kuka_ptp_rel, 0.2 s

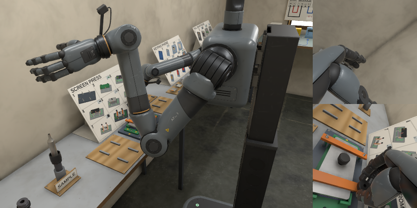R joints 27 55 -48 108 69 -49 -21, 519 -139 865, -1 -1 -100, 43 90 -1, 17, tips 16 31 123, 25 65 124, 6 64 124, -13 40 60. L joints 25 19 14 140 -23 -98 108, 483 431 1347, 98 6 -17, 9 -98 16, 96, tips 17 13 122, 29 -106 123, 6 -107 125, -18 -107 121. Torso joints 732. Base. Camera -34 920 1545, 34 -81 -48, -93 -37 -3

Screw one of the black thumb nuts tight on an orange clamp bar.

R: PTP_REL {A1 -7.91, A2 -3.76, A3 2.19, A4 4.31, A5 -26.61, A6 -1.78, A7 31.28}
R: GRIP(1.4)
R: SET_thumb({thumb_x -0.9, thumb_y -2.0, thumb_z 2.0})
R: SET_index({index_x 0.0, index_y 1.2, index_z 0.1})
R: SET_middle({middle_x 0.0, middle_y 0.9, middle_z 0.9})
R: SET_ring({ring_x 0.0, ring_y 1.0, ring_z -1.4})
L: PTP_REL {A1 -0.03, A2 -0.01, A3 -0.01, A4 0.05, A5 -0.01, A6 -0.01, A7 0.00}
